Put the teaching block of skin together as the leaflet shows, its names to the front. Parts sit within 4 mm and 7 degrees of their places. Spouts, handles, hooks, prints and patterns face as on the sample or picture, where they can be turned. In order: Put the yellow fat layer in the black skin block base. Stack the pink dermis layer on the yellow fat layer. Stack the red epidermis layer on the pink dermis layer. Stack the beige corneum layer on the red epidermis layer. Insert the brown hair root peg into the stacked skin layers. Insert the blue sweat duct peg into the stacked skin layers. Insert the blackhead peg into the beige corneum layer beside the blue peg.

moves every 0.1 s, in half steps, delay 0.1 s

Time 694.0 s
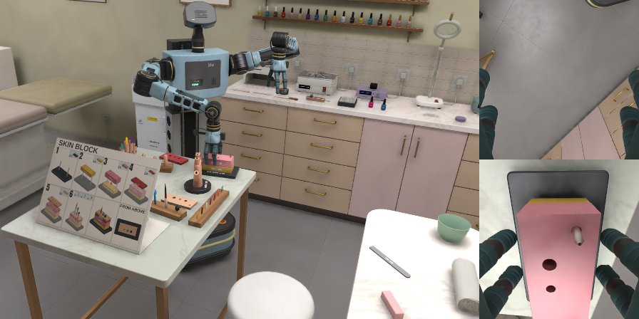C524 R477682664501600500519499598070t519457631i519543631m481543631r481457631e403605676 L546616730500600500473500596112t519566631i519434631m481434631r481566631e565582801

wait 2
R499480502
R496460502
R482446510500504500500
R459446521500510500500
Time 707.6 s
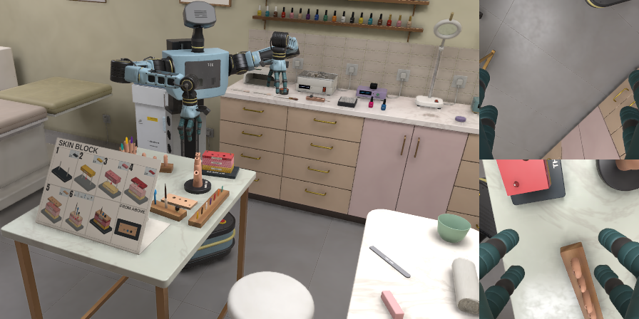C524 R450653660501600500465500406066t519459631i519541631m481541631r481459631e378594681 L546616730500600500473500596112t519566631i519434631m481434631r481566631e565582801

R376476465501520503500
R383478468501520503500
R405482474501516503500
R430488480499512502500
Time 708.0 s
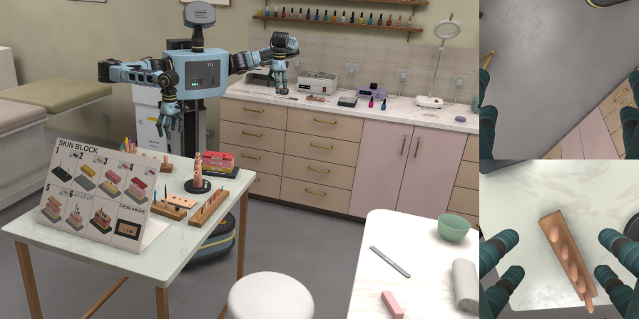C524 R430649654501600500454501411066t519459631i519541631m481541631r481459631e362596687 L546616730500600500473500596112t519566631i519434631m481434631r481566631e565582801

R458492488
hold
hold
hold
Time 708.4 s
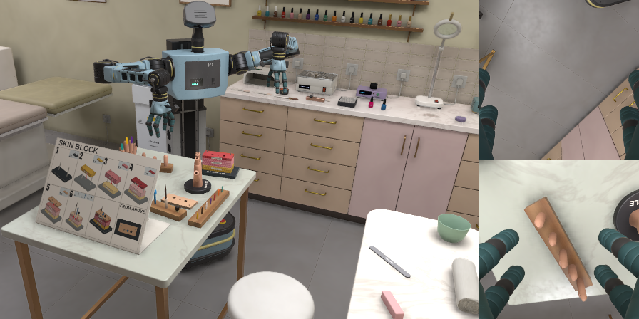C524 R423648652500600500451500413066t519459631i519541631m481541631r481459631e357598691 L546616729500600500473500596112t519566631i519434631m481434631r481566631e565582801

hold
B503499501
B511498505
B523496510
B534493516
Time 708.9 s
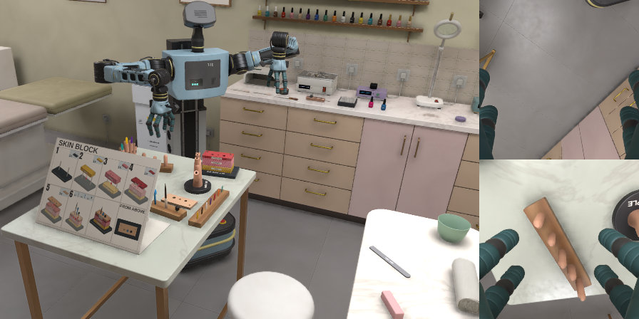C524 R425647650500600500452500412066t519459631i519541631m481541631r481459631e360598685 L547616729500600500472500596112t519566631i519434631m481434631r481566631e566582798

B544491520
B550490523
B553490523
R498498503 B552490523
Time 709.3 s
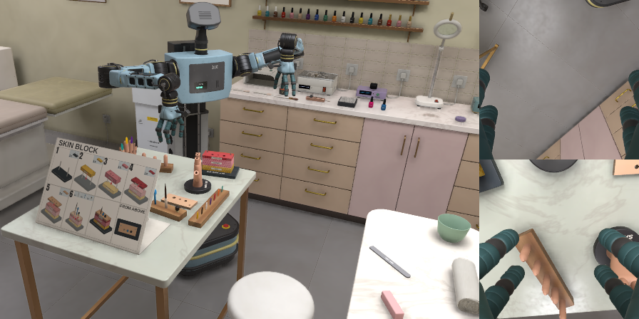C524 R438648633500600500456500410066t519459631i519541631m481541631r481459631e370598668 L556616718500600500467500594112t519566631i519434631m481434631r481566631e571582790

B548491522
B541492519
B532494515
B521496509
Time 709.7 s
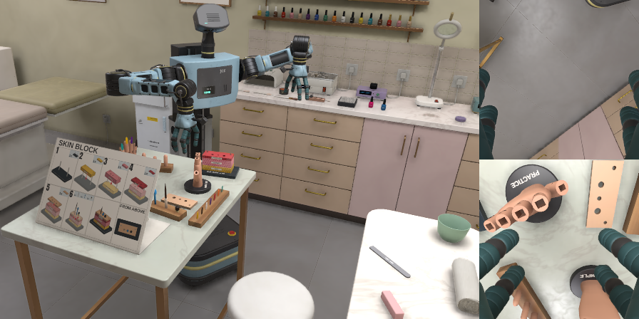C524 R457648612500600500463500407066t519459631i519541631m481541631r481459631e387598641 L569616704500600500460500592112t519566631i519434631m481434631r481566631e579582778

B509498504
hold
hold
hold
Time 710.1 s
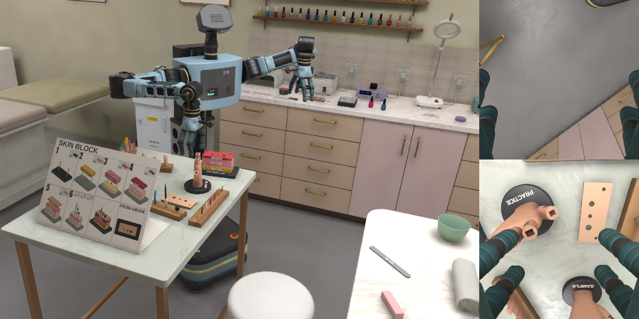C524 R460648609500600500464500407066t519459631i519541631m481541631r481459631e389598639 L571616703500600500459500591112t519566631i519434631m481434631r481566631e580582777

hold
hold
hold
hold
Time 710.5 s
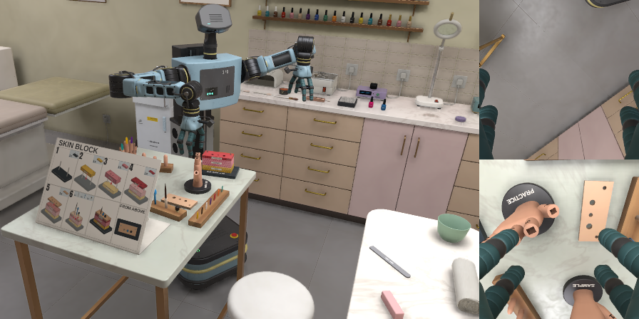C524 R460648609500600500464500407066t519459631i519541631m481541631r481459631e389598639 L571616703500600500459500591112t519566631i519434631m481434631r481566631e580582776

hold
R493500484
R488506462
R480518434500502500500
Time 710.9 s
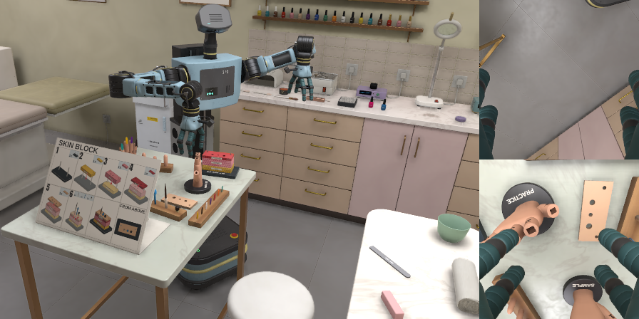C524 R459648608500600500464500407066t519459631i519541631m481541631r481459631e389598638 L571616703500600500459500591112t519566631i519434631m481434631r481566631e580582776

R473532418
R472560417500504500500
R474588428
R482612453497504501500
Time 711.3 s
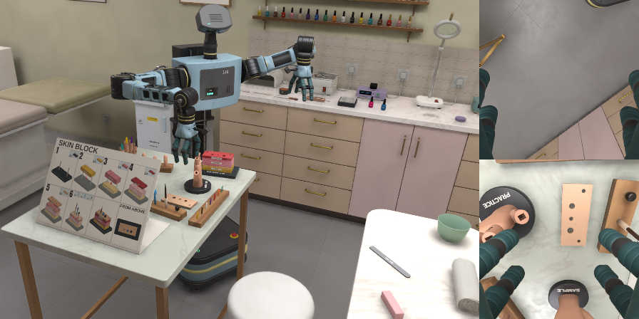C524 R456652597500600501463501407066t519459631i519541631m481541631r481459631e391599637 L571616703500600500459500591112t519566631i519434631m481434631r481566631e580582776

R489626477
R495628492496504500500e517526492
R499620502e518524490
R500598504498502499500e517518492
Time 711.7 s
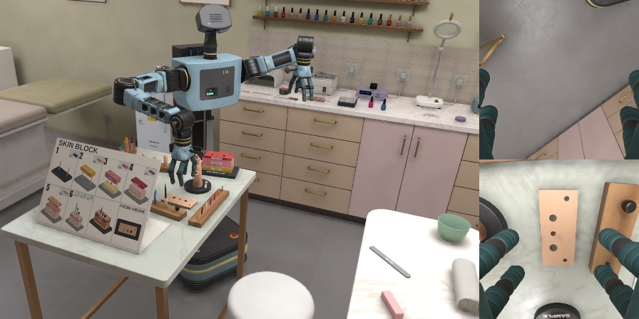C524 R454672590500600501461500408066t519459631i519541631m481541631r481459631e394603636 L571616703500600500459500591112t519566631i519434631m481434631r481566631e580582776

R500574504
R498542503
R498520503
hold
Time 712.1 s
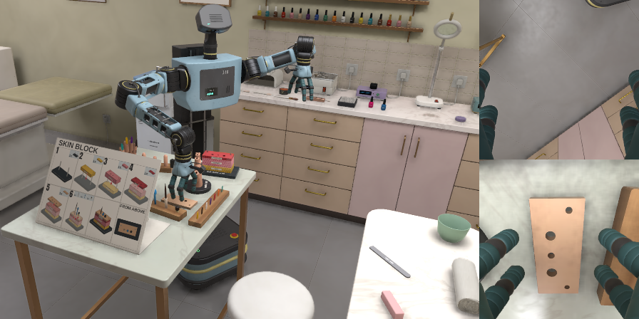C524 R454685590500600500460500408066t519459631i519541631m481541631r481459631e396606635 L571616703500600500459500591112t519566631i519434631m481434631r481566631e580582776

hold
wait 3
R502498501
hold
hold
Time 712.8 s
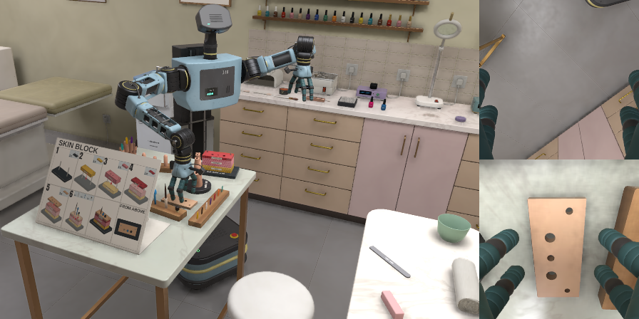C524 R454686590500600500460500408066t519459631i519541631m481541631r481459631e396606635 L571616703500600500459500591112t519566631i519434631m481434631r481566631e580582776

R501498503
hold
hold
R500518504500502500500
R500536504
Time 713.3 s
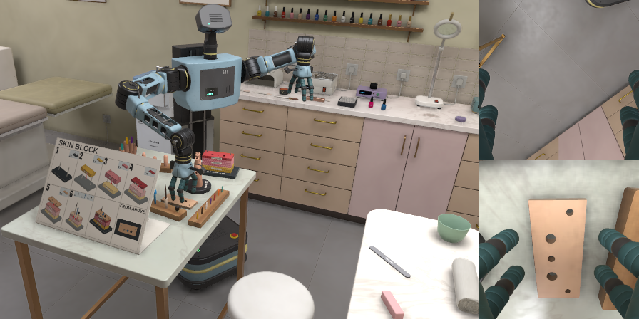C524 R454686591500600500460500408066t519459631i519541631m481541631r481459631e396606635 L571616703500600500459500591112t519566631i519434631m481434631r481566631e580582776

R500548504
R501544503
R501528503
hold
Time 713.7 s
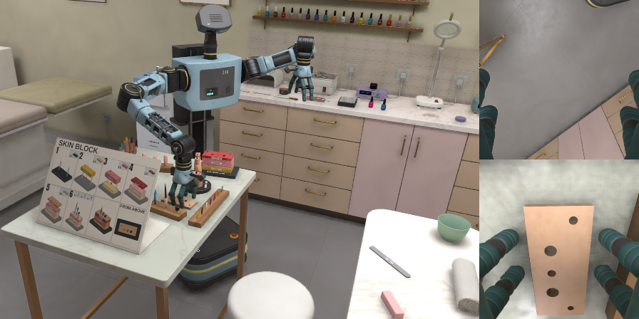C524 R454694591500600500459500409066t519459631i519541631m481541631r481459631e398608634 L571616703500600500459500591112t519566631i519434631m481434631r481566631e580582776

hold
hold
hold
Rt500510500i500495500m500495500r500505500
hold
